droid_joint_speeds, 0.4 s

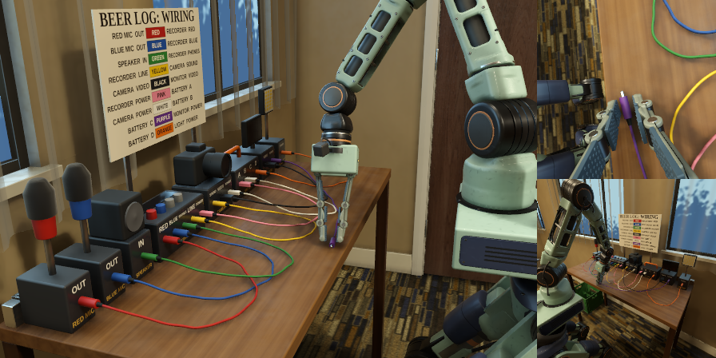R joints 51 25 49 135 3 32 -104, 345 59 29, -5 35 -93, 99 14 0, 22. Torso joints 280. Base. Camera 87 1077 480, 35 -89 -30, -93 -35 -3

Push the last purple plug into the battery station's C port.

[0.00, 0.01, -0.01, 0.00, -0.01, -0.01, 0.00, 0.84, 0.000, 0.000, 0.000, 0.000]
